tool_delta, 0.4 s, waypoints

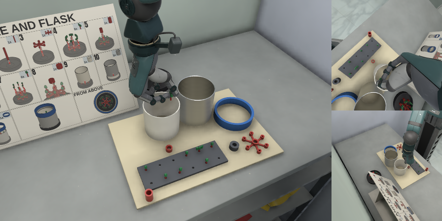R -4 430 464, 58 79 21, -73 62 -31, 0, tips 21 24 125, 20 39 114, 6 40 63. Base. Camera 573, 0 72 70, 100 1 0

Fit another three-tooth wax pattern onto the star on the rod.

R446470514499552570499t500501500i500500500m500500500 B500500500
